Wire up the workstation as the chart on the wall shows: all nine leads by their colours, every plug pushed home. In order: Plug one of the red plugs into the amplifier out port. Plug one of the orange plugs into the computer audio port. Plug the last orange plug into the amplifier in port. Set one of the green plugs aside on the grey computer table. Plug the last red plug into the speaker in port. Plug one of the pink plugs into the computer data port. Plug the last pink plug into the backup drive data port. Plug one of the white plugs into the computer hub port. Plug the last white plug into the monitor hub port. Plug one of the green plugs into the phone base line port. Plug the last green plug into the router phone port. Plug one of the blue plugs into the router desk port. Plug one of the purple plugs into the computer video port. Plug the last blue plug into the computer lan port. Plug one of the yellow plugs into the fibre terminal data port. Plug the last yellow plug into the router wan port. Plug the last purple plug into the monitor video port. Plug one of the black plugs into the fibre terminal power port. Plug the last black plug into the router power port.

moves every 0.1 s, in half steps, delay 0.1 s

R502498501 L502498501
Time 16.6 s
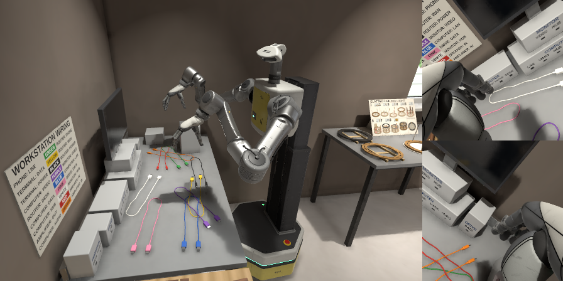C525 R447616619500600500402500478104t509490633i525612635m507613635r489613631e496627682 L478624502500600500598500522104t509510633i525388635m506387635r489387631e545616442

R502494501 L502494501
R502480501e499484498 L502482501e500484500
R502464499e501466498 L502464501e500468500
R504452499e500454500 L504450499e499456502
R504444501e496450499 L504444499e496452501
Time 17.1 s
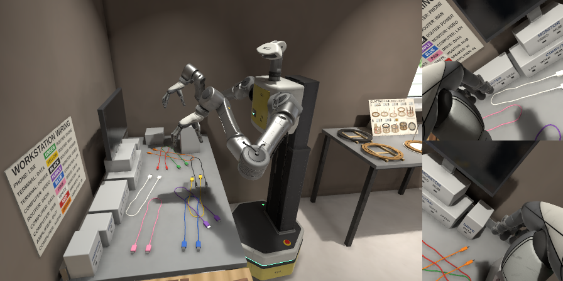C525 R447610619500600500402500478104t509490633i525612635m507613635r489613631e496624682 L478618502500600500598500522104t509510633i525388635m506387635r489387631e545612442

R502446501e495452496 L502448501e496452501
R502452501e497456497 L502452501e498456501
R502458501e500460500 L502458501e500460500
R502460501e500462500 L502460501e500462500
R504462501e500464500 L502462501e500464500
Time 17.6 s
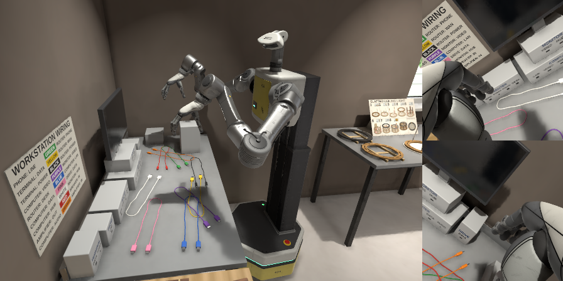C525 R447597619500600500402500478104t509490633i525612635m507613635r489613631e495611681 L478605502500600500598500522104t509510633i525388635m506387635r489387631e544599442

R504470501e504470501 L502470501e502470501
R502484501e506482502 L502484499e504482501
hold
hold
R502498499 L502498501
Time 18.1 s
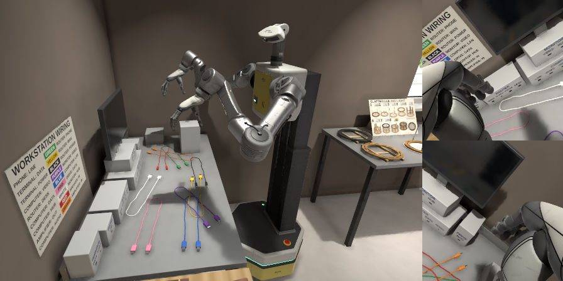C525 R447593619500600500402500478104t509490633i525612635m507613635r489613631e496604682 L478601502500600500598500522104t509510633i525388635m506387635r489387631e545593442

hold
hold
L504498501i499500500m500505500r500501500
Li496500500m499530495r499519501
Li494500500m499557473r499551488
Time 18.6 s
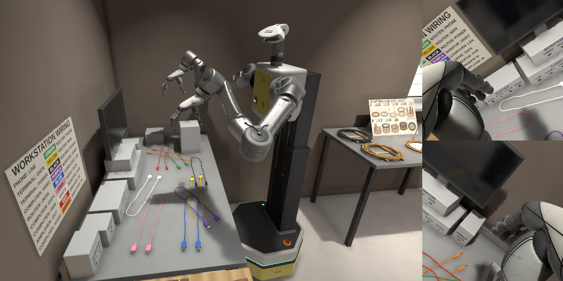C525 R447592619500600500402500478104t509490633i525612635m507613635r489613631e496604682 L478601502500600500598500522104t509510633i524388635m506391635r489388631e545593442

Li493500500m500554455r500565456
Lm501530454r501544446
Lm501509473r502516460
Lm501501491r501502484
Lm500501497r501501493
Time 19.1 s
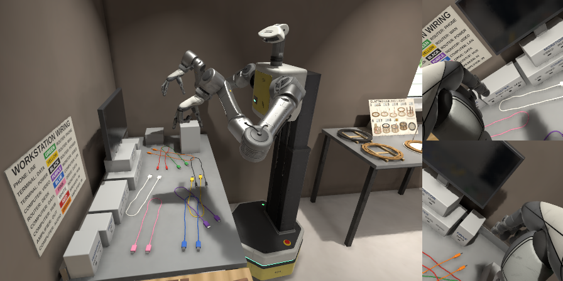C525 R447592619500600500402500478104t509490633i525612635m507613635r489613631e496604682 L478601502500600500598500522074t509510633i517388634m507453582r489457577e545593442

Lr500499495
Lr500499497
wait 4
Ri499500500m500498500
Ri497500500m499479498r500489501
Ri494500500m498453484r499455493
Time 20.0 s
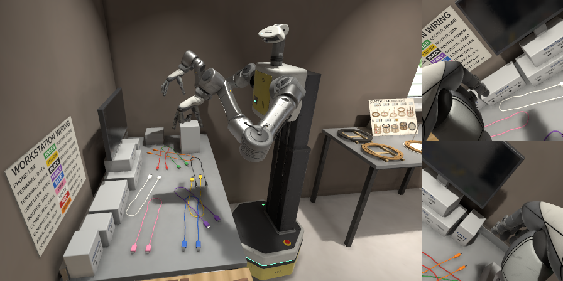C525 R447592619500600500402500478104t509490633i525612635m507612635r489613631e496604682 L478601502500600500598500522073t509510633i516388634m507453580r489456571e545593442

Ri493500500m500443458r499437468
Rm501460454r500448443
Rm502484469r500477451
Rm501496488r501496478
Rm500499493r501500493
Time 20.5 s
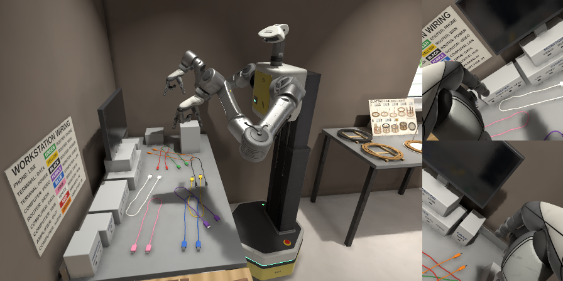C525 R447592619500600500402500478073t509490633i517611635m506548588r488543579e496604682 L478601502500600500598500522073t509510633i516388634m507453580r489456571e545593442

Rm500500495r501501497
hold
hold
hold
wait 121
R506514473t501504501i500498501e497490503
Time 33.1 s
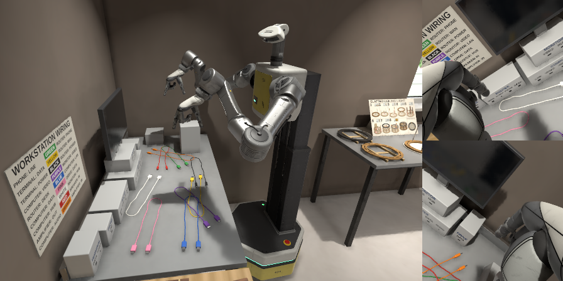C525 R447592619500600500402500478073t509490633i517611635m507547580r489544572e496604682 L478601502500600500598500522073t509510633i516388634m507453580r489456571e545593442

R509530440t501508501i499494501e490476505
R513544414500498500500t502510500i500491500e481462501
R515552402500492500500t502510500i500490500e476456495
R512546416503474503500t502510500i500491500e482472490
R512534439505454504500t502510500i500490500
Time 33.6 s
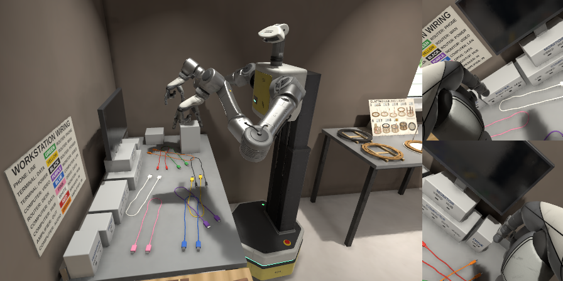C525 R450604598499600503405500470052t511504634i517598636m507547580r489544572e491595681 L478601502500600500598500522073t509510633i516388634m507453580r489456571e545593442

R509526455507444504500t502510500i500490500
R509522461507444506500t502510500i500490500
R508520465505444506500t502510500i500490500
R508522467505442506500t502509500i500490500
R507524469504442507500t501508500i500489499
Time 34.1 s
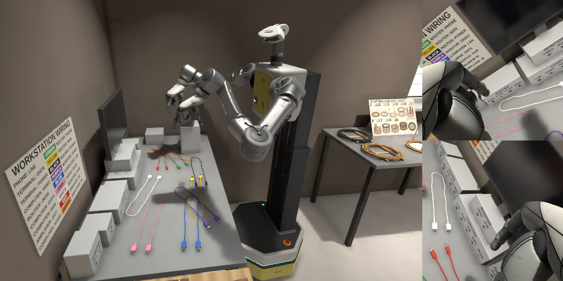C525 R451610588493599508429501430030t513518634i517583636m507547580r489544572e491596680 L478601502500600500598500522073t509510633i516388634m507453580r489456571e545593442

R508524473503444509500t501507500i500494499
R507524477503444509500t501507500i499495500
R506524479503444509500t500502500i499497500
R506522481502448509500t501503500i500497500
R506520485500454508500t500504499i501495499r500500499
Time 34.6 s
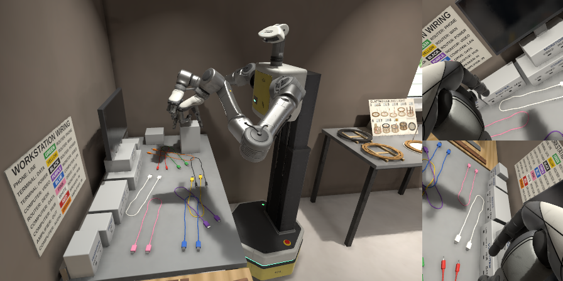C525 R452617581481598506474501403017t515527634i516573635m507547580r489544572e491596681 L478601502500600500598500522073t509510633i516388634m507453580r489456571e545593442

R505516489500462506500t501516496i502484496m500500497r500500497
R504512493499472504500t500501500i499500500m499500500r500499500
R503506497499486502500t500506499i501494499m500500499r500500499
Rt499493502i499508502m500500502r500500502
Rr500500501
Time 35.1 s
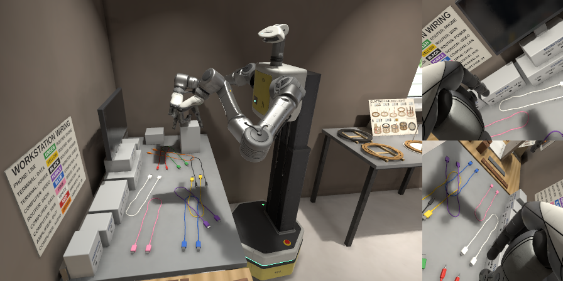C525 R452620578476597500500500400004t516536633i517565634m507547579r489543570e491596681 L478601502500600500598500522073t509510633i516388634m507453580r489456571e545593442

Rm500500501
hold
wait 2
R504496501
hold
hold
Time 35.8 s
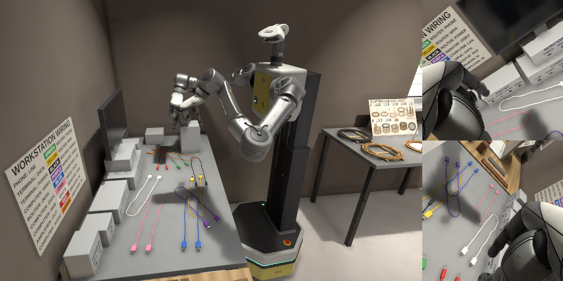C525 R453620578476597500499500400013t515530634i517571635m507547580r489543571e491596681 L478601502500600500598500522073t509510633i516388634m507453580r489456571e545593442

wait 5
B503501500
B513504500
B525507500
B533509500
B535510501
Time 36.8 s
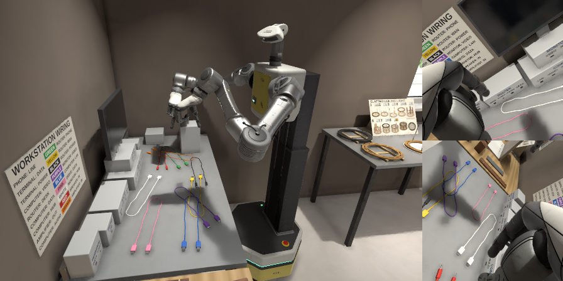C525 R449619576475597500499500400013t515530634i517571635m507547580r489543571e486596679 L474600500500600500598500522073t509510633i516388634m507453580r489456571e540593439

B530508501
B518505500
hold
hold
hold
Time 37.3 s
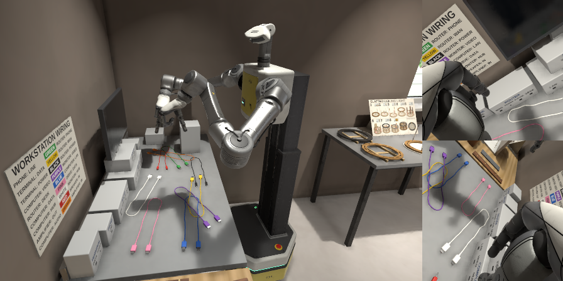C525 R436620569476597501500501400013t515530634i517571635m507547580r489543571e475596673 L461601493501600500598499522073t509510633i516388634m507453580r489456571e529593433

hold
hold
R497502497
hold
hold
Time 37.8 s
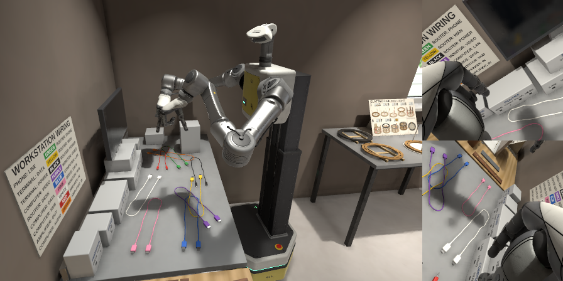C525 R436620569476597500500500400013t515530634i517571635m507547580r489543571e475596672 L461601493501600500598499522073t509510633i516388634m507453580r489456571e529593433

hold
hold
hold
hold
hold
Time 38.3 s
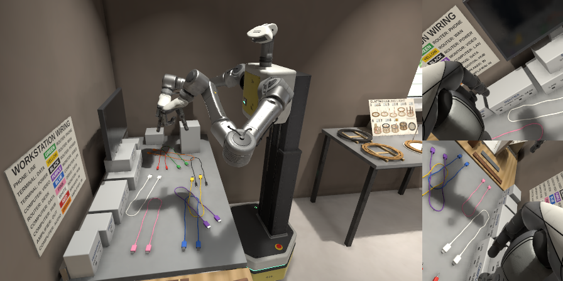C525 R436620569476597500500500400013t515530634i517571635m507547580r489543571e475596673 L462601493500600500598500522073t509510633i516388634m507453580r489456571e529593433

hold
hold
hold
hold
R501506498499486502500
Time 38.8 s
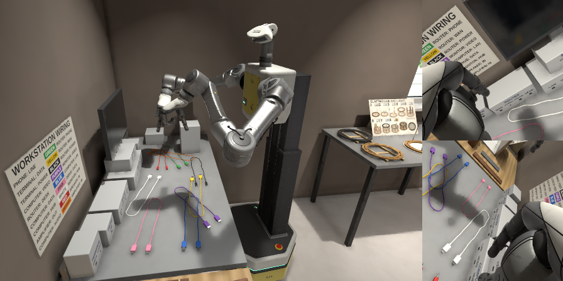C525 R436620569476597500500500400013t515530634i517571635m507547580r489543571e475596673 L462601493500600500598500522073t509510633i516388634m507453580r489456571e529593433

R502516494499472504500
R502522492498460508500
R505526491497450510500
R504526493497448510500
R502526494498448508500
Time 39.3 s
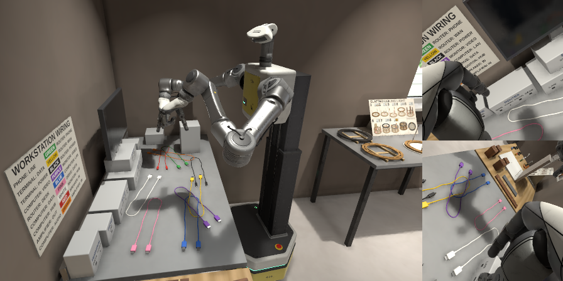C525 R437626566471595488537500407013t515530634i517571635m507547580r489543571e475596672 L462601493500600500598500522073t509510633i516388634m507453580r489456571e529593433

R502528494496446507500
R503530497493448508500
R502530499493448508500
R500530500494446507500
R500530500494448505500
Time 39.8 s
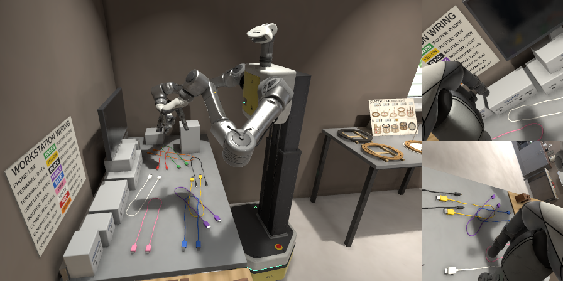C525 R437634565474592471574500433013t515530634i517571635m507547580r489543571e473598668 L462601493500600500598500522073t509510633i516388634m507453580r489456571e529593433

R500532500493448504500
R499534502493448504500
R499536502493448504500
R499536502493446504500
R497538503493448502500
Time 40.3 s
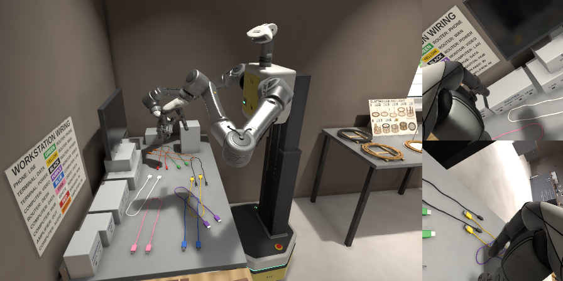C525 R437644564490588454597500477013t515530634i517571635m507547580r489543571e470601659 L462601493500600500598500522073t509510633i516388634m507453580r489456571e529593433

R497542503491448502500
R498546501491448502500
R498562501496456501500
R498578501498466499500
R500588500499480502500
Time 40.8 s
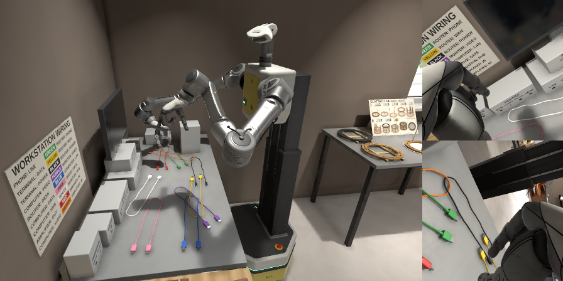C525 R436660564515583447597499526013t515530634i517571635m507547580r489543571e467605640 L462601493500600500598500522073t509510633i516388634m507453580r489456571e529593433

R502590501501494502500
R503576503e508522467
R503558505e506514475
R501530504
hold
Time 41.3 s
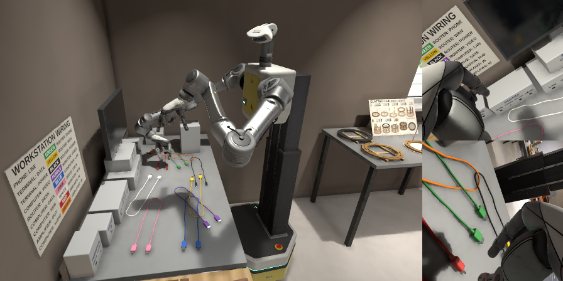C525 R437678564516584448596499529013t515530634i517571635m507547580r489543571e469611633 L462601493500600500598500522073t509510633i516388634m507453580r489456571e529593433

hold
R502498501
hold
hold
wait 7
R509524498499496502500
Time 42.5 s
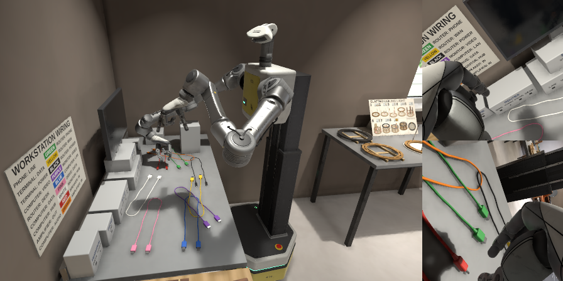C525 R436679564516584448596500528013t515530634i517571635m507547580r489543571e469611633 L462601493500600500598500522073t509510633i516388634m507453580r489456571e529593433

R514548496499492502500
R511552497500494500500
R504542499
R502530501
R503518503
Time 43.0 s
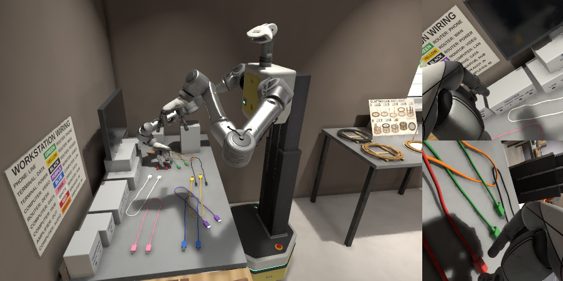C525 R438691563518584448595500532013t515530634i517571635m507547580r489543571e471615625 L462601493500600500598500522073t509510633i516388634m507453580r489456571e529593433

R503514503
R504512501
R504514501
hold
hold
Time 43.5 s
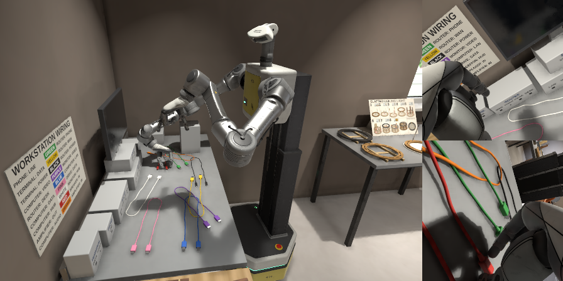C525 R438692564517584448595500532013t515530634i516571635m507547580r489543571e471615623 L462600493500600500598500522073t509510633i516388634m507453580r489456571e529593433

Ri500501501
Ri500501501
Rt500499501
Ri500502501
hold
R504514501
hold
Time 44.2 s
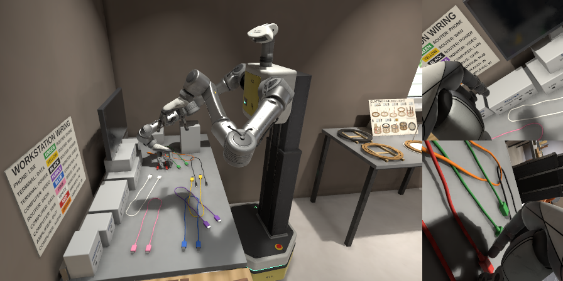C525 R438691564518584448595500532012t515530634i516571635m507547580r489543571e471615623 L462600493500600500598500522073t509510633i516388634m507453580r489456571e529593433

hold
Rt500498500
R504510501t501504500i501497500
R503502503t501505500i501495500
R503498505
Rt501507500i501494500
Rt501505500i501493500
Rt501505500i501493500
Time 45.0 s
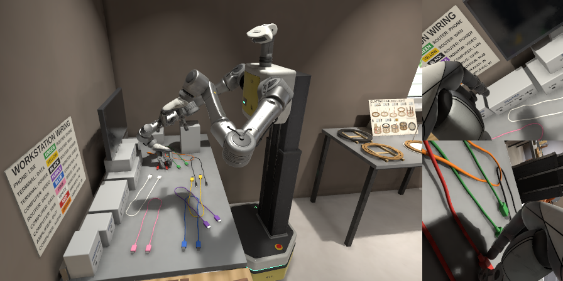C525 R438691564517584449595500532006t516536635i516568636m507547580r489543571e471615625 L462601493500600500598500522073t509510633i516388634m507453580r489456571e529593433

Rt501506499i501492499
Rt501505500i501491499
Rt500504499i501493498
Rt501509497i502487496m500500498r500500498
Rt501515494i503482493m500500496r500500497
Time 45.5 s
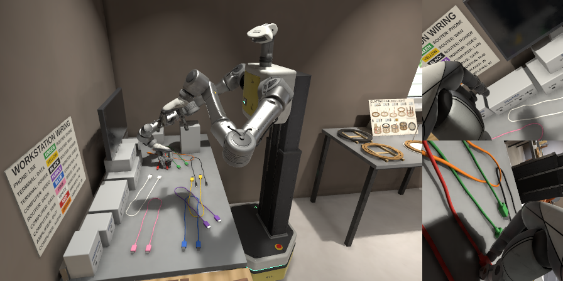C525 R438691564517584449595500532000t517539635i517564637m507547580r489543571e471615625 L462600493500600500598500522073t509510633i516388634m507453580r489456571e529593433

Rt501517494i503482493r500500497
Rt502517494i504481493m500500497r500500497
Rt501517494i503481493m500500497r500500497
Rt501517494m500500497r500500497
Rt502517494m500500497r500501497
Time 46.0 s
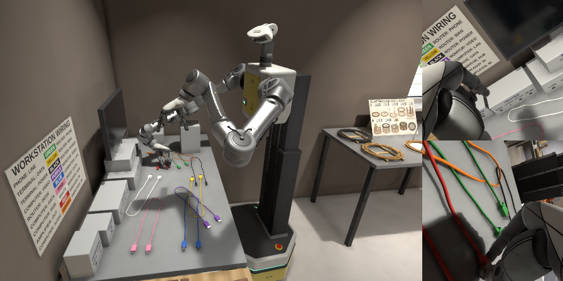C525 R438691564517584449595500532000t517540634i517562636m507547575r489543566e471615625 L462601493500600500598500522073t509510633i516388634m507453580r489456571e529593433

Rt501517494m500500497r500501497
Rt501517494m500500497r500501497
Rt501517494m500500497r500501497
Rt501517494m500500497
Rt501517494m500501497r500501499
Rt501517494r500502499
Rt501517494
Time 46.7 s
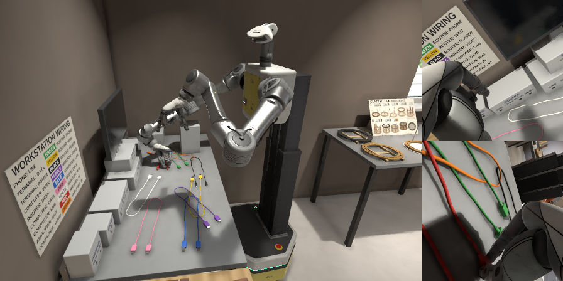C525 R438691564517584449595500532000t517540634i517563636m507549568r489547560e471615625 L462601493500600500598500522073t509510633i516388634m507453580r489456571e529593433

Rt501517494
Rt501517494
Rt501517494
Rt501517494
Rt501517494
Rt501517494
Rt501517494
Rt501517494
Rt501517494
R504494501t501517494e498488493 L501492502e499494502
R504480501t501517494e498476493 L501478502e499480502
R502462501t501513496i502486495e498462491 L503462503e498466501
R503448503t501508498i502490497e497456495 L504448501e496456501
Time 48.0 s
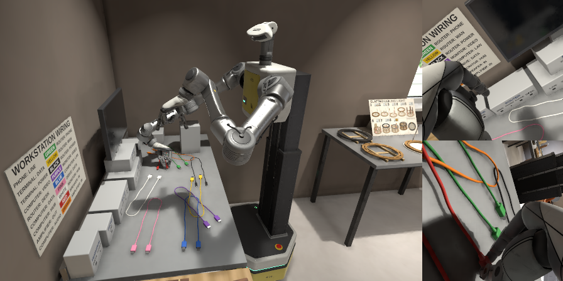C525 R438687564517584449595500532000t517540634i517562636m507549568r489547560e471611626 L462596493500600500598500522073t509510633i516388634m507453580r489456571e529589433

R503444503t501508497r500499501e496454499 L504444501e495452503
R503452503t501509497m500500501e498456493 L503452503e496458501
R502458501t501509497e499458489 L501458502e498462501
R502462501e500460487 L502464501e499466502
R504462501e500460487 L502464501e499466502
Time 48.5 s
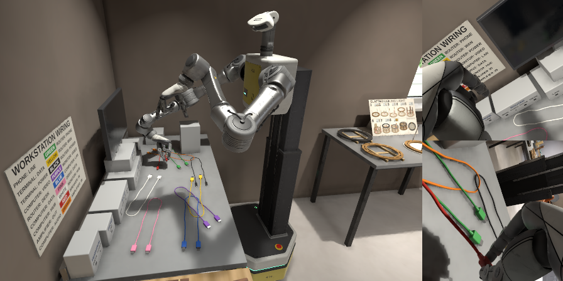C525 R438676564517584449595500532000t517539634i518563636m507549569r489546561e471602627 L462585493500600500598500522073t509510633i516388634m507453580r489456571e528579433

R504462501e500460485 L501464502e501464502
R503470503e500460479 L503470503e504468501
R503484503e499476481 L503484503e504482501
hold
hold
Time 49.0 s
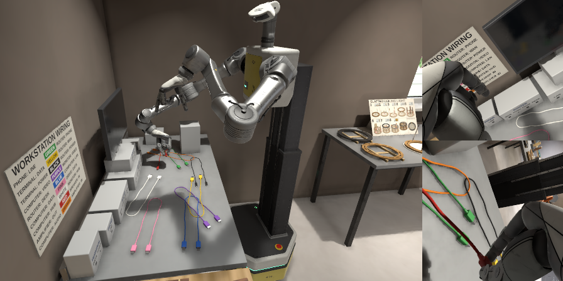C525 R438669564517584449595500532000t517539634i518563636m507549569r489546561e471592625 L462578493500600500598500522073t509510633i516388634m507453580r489456571e529570433

hold
hold
hold
hold
hold
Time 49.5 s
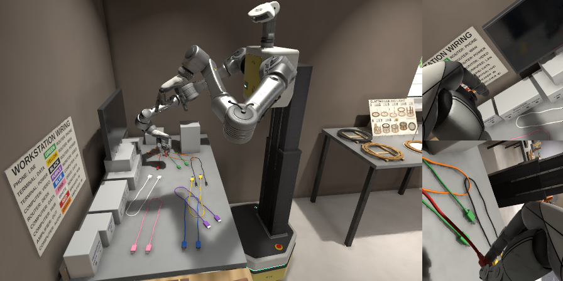C525 R438669564517584449595500532000t517539634i518563636m507549569r489546561e471593625 L462578493500600500598500522073t509510633i516388634m507453580r489456571e529570433

L502498501
hold
R503490503
R503476503
R503458503499502502500
R504444501500508506500
R498444499504518516500t502510497r500500501
